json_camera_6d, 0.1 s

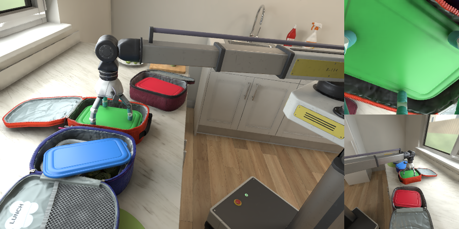R -228 0 838, -12 83 54, -99 -14 -1, 133, tips 0 -74 146, 64 38 146, -64 38 146. Camera 554, 12 -83 -54
{"arm": {"position": [-0.228, 0.000, 0.838], "rotation": [-0.065, 0.536, -0.842, -0.991, -0.135, -0.010], "gripper": 0.133, "thumb": [0.000, -0.074, 0.146], "index": [0.064, 0.038, 0.146], "middle": [-0.064, 0.038, 0.146]}}

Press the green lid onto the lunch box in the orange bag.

{"arm": {"position": [-0.229, 0.001, 0.839], "rotation": [-0.065, 0.538, -0.840, -0.990, -0.138, -0.012], "gripper": 0.132, "thumb": [0.000, -0.075, 0.147], "index": [0.065, 0.036, 0.147], "middle": [-0.064, 0.035, 0.147]}}
